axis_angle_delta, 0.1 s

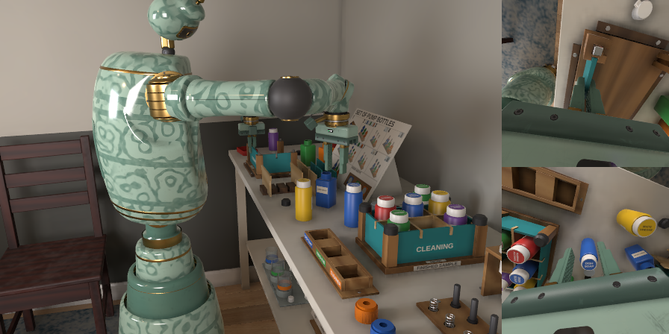R 498 -216 992, 0 0 -100, -50 86 0, 40. L 394 533 879, 0 0 -100, 100 0 0, 5. Base. Camera 79 -1315 1325, 16 95 -27, 98 -17 -4

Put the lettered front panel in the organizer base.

right position: 0.0 0.0 0.0; rotation: -0.97 0.21 -0.09 0.1
left position: 0.0 0.0 -0.1; rotation: -0.97 0.19 0.16 0.3; gripper: 0.0
base: 0.0 0.0 0.0
